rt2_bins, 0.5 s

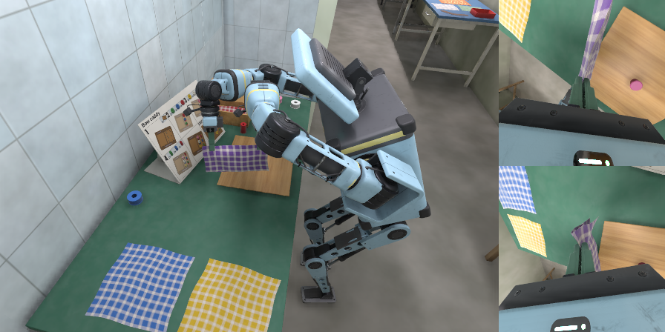R 594 20 221, -7 38 -92, 13 -91 -38, 2. L 416 -6 220, -5 37 -93, 15 -92 -37, 2. Base. Camera 420 848 912, 3 -73 -68, -100 -7 3

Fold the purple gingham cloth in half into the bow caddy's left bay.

0 128 128 128 128 128 128 255 128 128 128 129 128 128 255 127 98 120
